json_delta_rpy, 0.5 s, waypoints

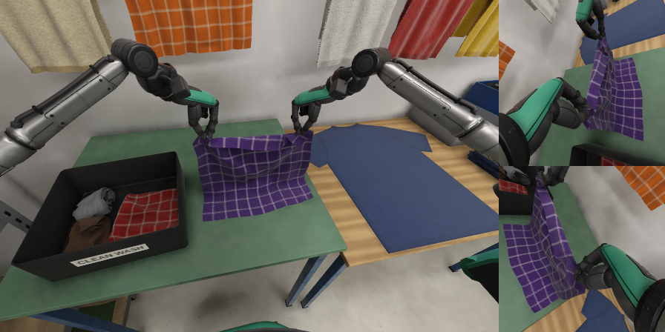R 530 -257 1095, 0 1 -100, 77 63 0, 0, tips 17 40 125, 24 50 125, 7 49 126, -10 43 56, -22 42 51. L 532 3 1116, 0 0 -100, -55 83 0, 0, tips 15 -35 124, 23 -48 124, 6 -47 125, -10 -43 56, -22 -42 51. Base. Head -12 43. Camera 95 -17 1417, 70 -15 -70, -20 -98 1

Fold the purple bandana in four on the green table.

{"right": {"position": {"x": 46.0, "y": -1.4, "z": -49.5}, "rotation": {"roll": -0.6, "pitch": -0.4, "yaw": 0.0}, "thumb": {"thumb_x": -1.6, "thumb_y": 9.6, "thumb_z": -3.8}, "index": {"index_x": -1.7, "index_y": -3.0, "index_z": -1.3}, "middle": {"middle_x": -0.9, "middle_y": -6.6, "middle_z": -3.4}, "ring": {"ring_x": -0.1, "ring_y": 0.3, "ring_z": -0.2}, "little": {"little_x": 0.6, "little_y": -0.8, "little_z": 0.3}}, "left": {"position": {"x": 45.8, "y": 0.8, "z": -49.9}, "rotation": {"roll": 0.0, "pitch": -0.2, "yaw": 0.1}, "thumb": {"thumb_x": 0.8, "thumb_y": -6.4, "thumb_z": -1.7}, "index": {"index_x": -0.1, "index_y": 1.5, "index_z": -0.3}, "middle": {"middle_x": -0.1, "middle_y": 3.6, "middle_z": -1.9}, "ring": {"ring_x": -0.2, "ring_y": -0.3, "ring_z": -0.2}, "little": {"little_x": 0.7, "little_y": 0.7, "little_z": 0.3}}}
